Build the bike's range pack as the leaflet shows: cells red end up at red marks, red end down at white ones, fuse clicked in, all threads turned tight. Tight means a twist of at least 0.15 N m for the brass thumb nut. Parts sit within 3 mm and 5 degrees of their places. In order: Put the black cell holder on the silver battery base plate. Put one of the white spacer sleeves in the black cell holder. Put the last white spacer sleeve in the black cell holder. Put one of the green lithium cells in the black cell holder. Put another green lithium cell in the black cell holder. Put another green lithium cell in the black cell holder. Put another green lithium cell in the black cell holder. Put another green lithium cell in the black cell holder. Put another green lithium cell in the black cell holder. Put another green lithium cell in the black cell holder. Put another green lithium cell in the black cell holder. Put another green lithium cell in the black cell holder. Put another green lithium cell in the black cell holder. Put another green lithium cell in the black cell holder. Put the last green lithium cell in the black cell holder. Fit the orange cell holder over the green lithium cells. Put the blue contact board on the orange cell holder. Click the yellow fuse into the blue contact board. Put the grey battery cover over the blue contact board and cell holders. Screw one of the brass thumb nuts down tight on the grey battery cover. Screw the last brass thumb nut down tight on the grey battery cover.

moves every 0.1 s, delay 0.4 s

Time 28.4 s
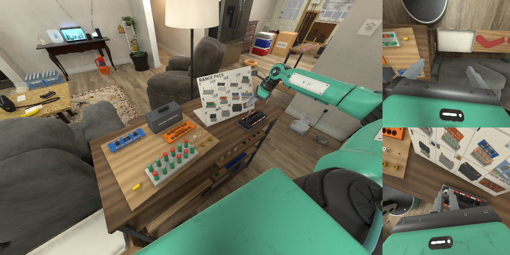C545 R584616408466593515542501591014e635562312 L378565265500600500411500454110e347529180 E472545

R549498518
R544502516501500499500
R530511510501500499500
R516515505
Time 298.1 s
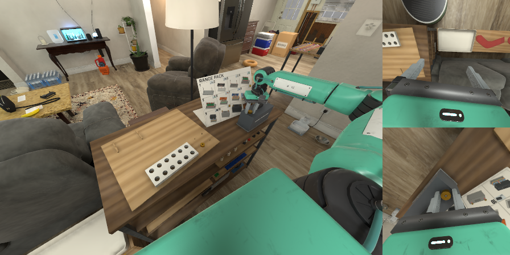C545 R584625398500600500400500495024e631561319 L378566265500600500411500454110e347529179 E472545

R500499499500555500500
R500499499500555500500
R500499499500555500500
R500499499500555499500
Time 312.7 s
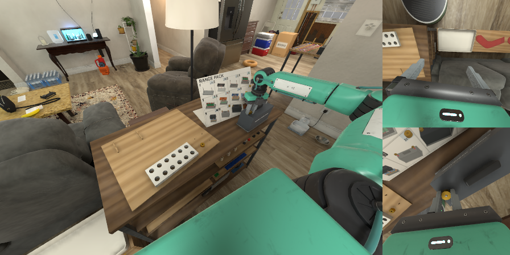C545 R583626398500600500600500506022e631561319 L378566265500600500411500454110e347529180 E472545

R500499500499520500500
R500499500499520500500
R500499500500519500500e499496502 Le501499501
R500498500500519500500 Le499503502
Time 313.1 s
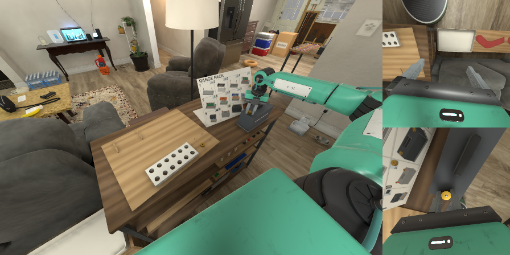C545 R583626398500600501592500461022e631561319 L378566265500600500411500454110e347529180 E472545

R500498500500515500500
R500498500500509500500
R500499499500496500500
hold
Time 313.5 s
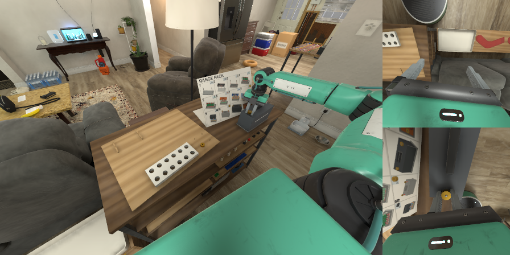C545 R583626398500600500577500436022e631560319 L378566265500600500411500454110e348529180 E472545

hold
hold
hold
R500499499500505500500
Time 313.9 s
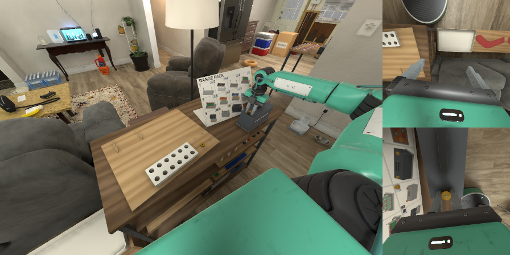C545 R583625398500600500569500428022e631560319 L378565265500600500411500454110e347529180 E472545

R500499499500511500500
R500499499500514500500
R500499499500514500500
R500499499500509500500
R500499499500504500500
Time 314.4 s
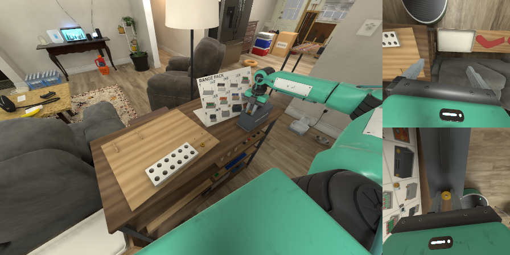C545 R583625398500600500569500428022e631560319 L378566265500600500411500454110e347529180 E472545

hold
hold
R500499499500501500514
hold
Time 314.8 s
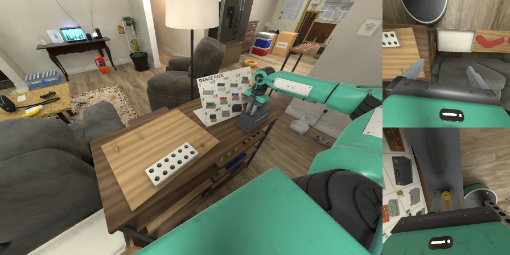C545 R583625398500600500556500417022e631560319 L378565265500600500411500454110e347529180 E472545

hold
hold
R500492499
R500481498
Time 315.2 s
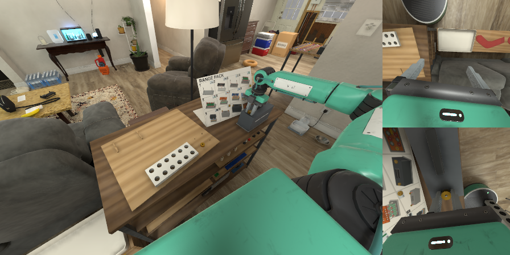C545 R583625398500600500556500417035e631560319 L378565265500600500411500454110e347529180 E472545

R494476495500496500500
R485480491500490500500
R479489488501485500500
R477496486501483500500
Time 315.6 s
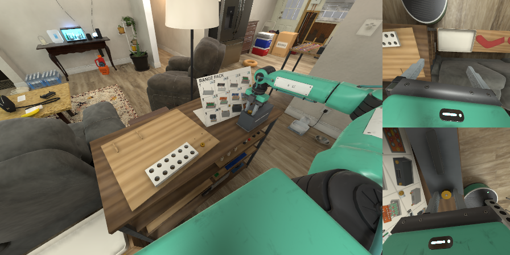C545 R583623398500600499555500417036e631560319 L378565265500600500411500454110e347529180 E472545

R475502484500482500503
R471505483499482500500
R468507481500481500500
R465509479500481500500e491495510
